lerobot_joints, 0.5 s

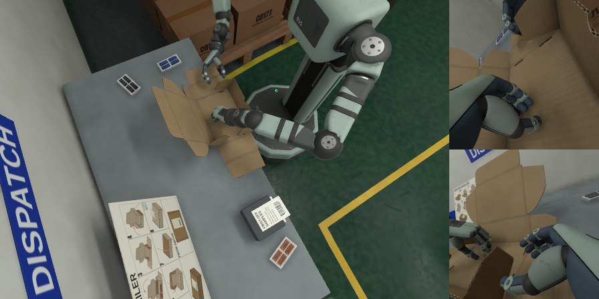R joints 82 53 33 115 -45 7 -38, 426 -93 55, 4 94 -34, 100 -4 -1, 52, tips 12 8 104, 18 73 105, 3 73 105, -10 72 102. L joints 72 41 93 99 45 5 -108, 479 72 15, 1 -1 -100, -38 92 -2, 17, tips 13 -25 104, 17 -54 105, 4 -54 105, -10 -55 102. Torso joints 721. Base. Camera 691 459 977, -16 -26 -95, -89 45 3
{"right_j1.pos": 82.4, "right_j2.pos": 53.0, "right_j3.pos": 33.0, "right_j4.pos": 115.3, "right_j5.pos": -45.4, "right_j6.pos": 7.3, "right_j7.pos": -37.9, "right_grip.pos": 64, "right_thumb_x.pos": 12.4, "right_thumb_y.pos": 8.4, "right_thumb_z.pos": 104.2, "right_index_x.pos": 17.7, "right_index_y.pos": 72.8, "right_index_z.pos": 105.5, "right_middle_x.pos": 3.2, "right_middle_y.pos": 73.0, "right_middle_z.pos": 105.4, "right_ring_x.pos": -10.5, "right_ring_y.pos": 72.2, "right_ring_z.pos": 102.2, "left_j1.pos": 71.5, "left_j2.pos": 41.4, "left_j3.pos": 93.2, "left_j4.pos": 98.8, "left_j5.pos": 45.5, "left_j6.pos": 5.3, "left_j7.pos": -108.4, "left_grip.pos": 21, "left_thumb_x.pos": 12.7, "left_thumb_y.pos": -24.7, "left_thumb_z.pos": 103.8, "left_index_x.pos": 17.4, "left_index_y.pos": -54.2, "left_index_z.pos": 105.2, "left_middle_x.pos": 3.6, "left_middle_y.pos": -54.4, "left_middle_z.pos": 104.8, "left_ring_x.pos": -10.4, "left_ring_y.pos": -55.3, "left_ring_z.pos": 101.7, "t1.pos": 720.8, "forward.pos": 0.0, "left.pos": 0.0, "turn_left.pos": 0.0}

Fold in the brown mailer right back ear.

{"right_j1.pos": 81.1, "right_j2.pos": 45.1, "right_j3.pos": 39.5, "right_j4.pos": 81.3, "right_j5.pos": -40.7, "right_j6.pos": -9.2, "right_j7.pos": -14.2, "right_grip.pos": 58, "right_thumb_x.pos": 12.5, "right_thumb_y.pos": 10.0, "right_thumb_z.pos": 104.2, "right_index_x.pos": 17.7, "right_index_y.pos": 69.1, "right_index_z.pos": 105.6, "right_middle_x.pos": 3.2, "right_middle_y.pos": 68.3, "right_middle_z.pos": 105.4, "right_ring_x.pos": -10.5, "right_ring_y.pos": 69.9, "right_ring_z.pos": 102.2, "left_j1.pos": 70.4, "left_j2.pos": 41.9, "left_j3.pos": 92.5, "left_j4.pos": 98.2, "left_j5.pos": 44.9, "left_j6.pos": 5.3, "left_j7.pos": -109.5, "left_grip.pos": 47, "left_thumb_x.pos": 10.0, "left_thumb_y.pos": -4.8, "left_thumb_z.pos": 106.0, "left_index_x.pos": 18.4, "left_index_y.pos": -55.3, "left_index_z.pos": 105.2, "left_middle_x.pos": 3.6, "left_middle_y.pos": -54.6, "left_middle_z.pos": 104.9, "left_ring_x.pos": -10.4, "left_ring_y.pos": -55.8, "left_ring_z.pos": 101.7, "t1.pos": 720.1, "forward.pos": 0.0, "left.pos": 0.1, "turn_left.pos": 0.0}
